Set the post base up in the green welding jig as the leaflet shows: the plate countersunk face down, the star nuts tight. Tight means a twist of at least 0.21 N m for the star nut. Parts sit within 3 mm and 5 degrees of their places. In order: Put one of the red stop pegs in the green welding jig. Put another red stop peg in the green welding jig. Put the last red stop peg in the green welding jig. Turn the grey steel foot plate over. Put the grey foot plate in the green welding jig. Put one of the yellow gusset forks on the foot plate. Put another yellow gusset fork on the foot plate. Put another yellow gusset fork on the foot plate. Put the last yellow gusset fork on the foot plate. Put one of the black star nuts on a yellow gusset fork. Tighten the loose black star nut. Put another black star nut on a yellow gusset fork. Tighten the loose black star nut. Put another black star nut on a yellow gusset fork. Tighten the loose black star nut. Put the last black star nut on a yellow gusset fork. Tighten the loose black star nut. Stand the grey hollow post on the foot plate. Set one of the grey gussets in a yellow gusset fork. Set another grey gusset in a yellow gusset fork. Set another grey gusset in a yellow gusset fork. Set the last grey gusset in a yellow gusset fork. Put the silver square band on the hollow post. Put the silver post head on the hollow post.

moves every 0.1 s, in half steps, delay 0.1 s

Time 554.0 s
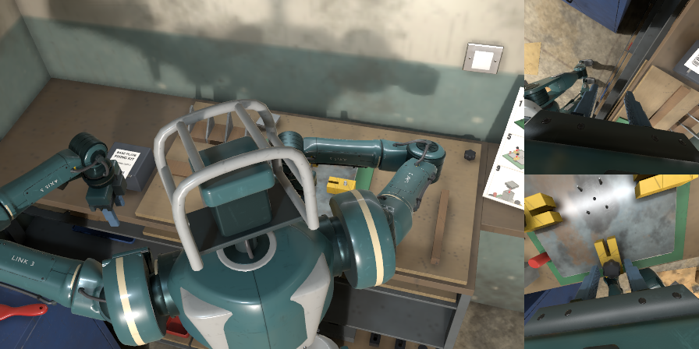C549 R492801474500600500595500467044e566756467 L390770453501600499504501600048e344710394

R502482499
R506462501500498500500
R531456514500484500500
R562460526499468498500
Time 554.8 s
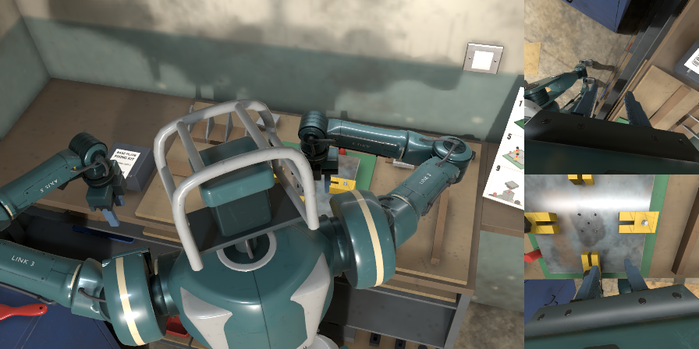C549 R509793481501600500600499496044e580749459 L390770453501600499504501600048e344710394

R600516542500448497500
R601516541499446498500
R601516541499446498500
R601516541500448497500
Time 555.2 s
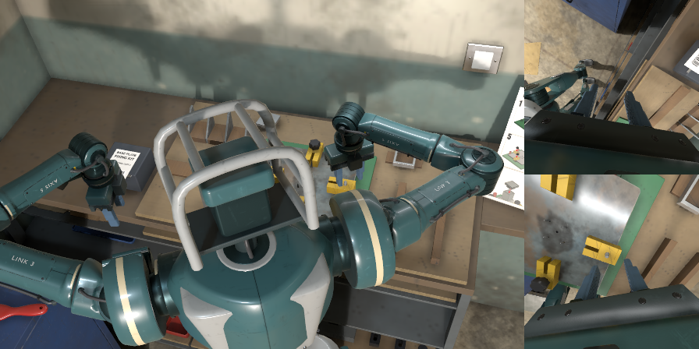C549 R528796489503600500595497530044e591744447 L390770453501600499504501600048e344710394

R601516541499450496500
R600514542499448496500
R600516542499448496500
R601516541498450497500
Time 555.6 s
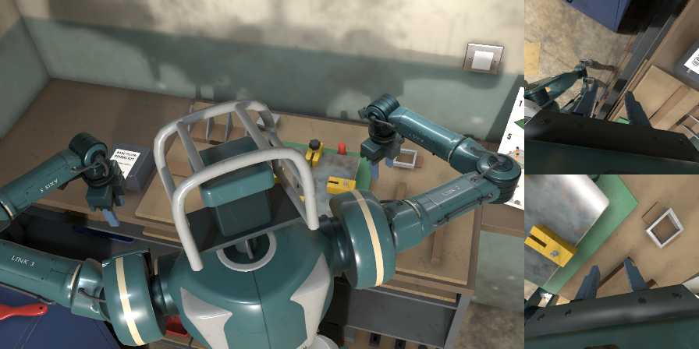C549 R553800499505600500574496567044e596741440 L390770453501600499504501600048e344710394

R600516540498448497500
R601514541498448497500
R600514542498448497500
R599516541498446497500
